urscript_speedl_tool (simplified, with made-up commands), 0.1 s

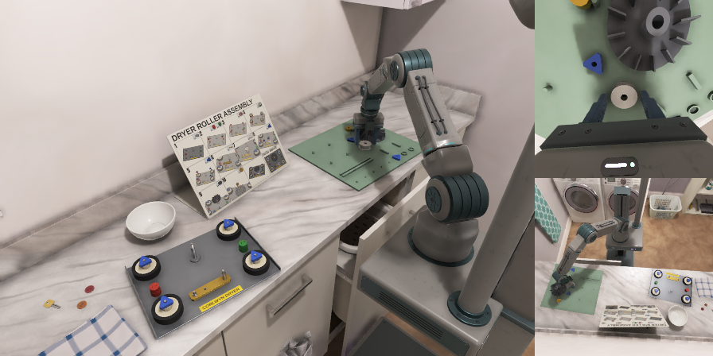R 375 782 1315, 1 100 0, 100 -1 -2, 60. Base. Camera 821, -2 59 81, 100 4 0

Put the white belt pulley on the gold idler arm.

speedl(in_tool([-0.002, -0.003, 0.029, 0.00, 0.00, 0.00]), a=5)
rq_move(116)
set_base([0.000, 0.000, 0.00])
